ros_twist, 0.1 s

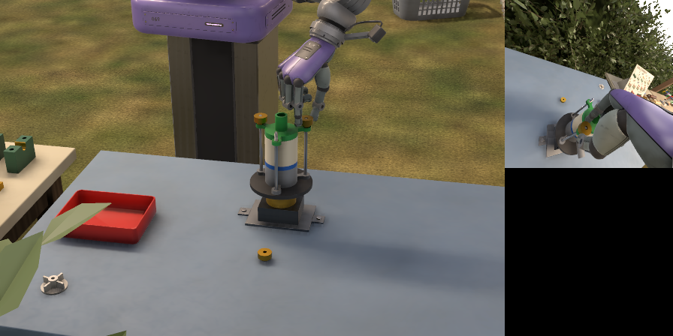R 536 443 1002, 0 1 -100, 85 -53 0, 8, tips 14 29 123, 16 67 123, 7 36 86, -8 31 78, -18 32 70. Base. Camera 1735 777 1561, -83 -30 -47, -33 94 -2

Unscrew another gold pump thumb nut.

twist: {linear: {x: 0.009, y: 0.000, z: 0.000}, angular: {x: 0.01, y: -0.05, z: 0.05}}
gripper: {position: 0.000}
thumb: {thumb_x: 0.011, thumb_y: 0.073, thumb_z: -0.020}
index: {index_x: 0.009, index_y: -0.067, index_z: -0.010}
middle: {middle_x: 0.000, middle_y: -0.012, middle_z: -0.043}
ring: {ring_x: 0.000, ring_y: -0.009, ring_z: -0.034}
little: {little_x: 0.008, little_y: -0.014, little_z: -0.040}
cmd_vel: {linear: {x: 0.000, y: 0.000}, angular: {z: 0.00}}
